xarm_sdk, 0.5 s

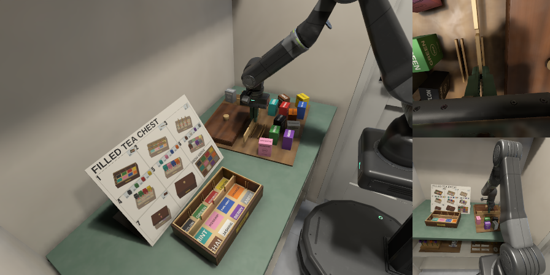R 584 -30 77, 0 0 -100, 100 0 0, 4. Base. Camera 348 755 667, 41 -65 -64, -89 -45 -11
arm.set_servo_cartesian([583.5, -29.9, 77.2, 179.9, -0.1, 89.8])
arm.set_gripper_position(32)
base.move(0.0, 0.0, 0.0)

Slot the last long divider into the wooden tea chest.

arm.set_servo_cartesian([572.7, 55.8, 153.7, 180.0, 0.2, 87.9])
arm.set_gripper_position(1)
base.move(0.1, -0.1, 0.0)
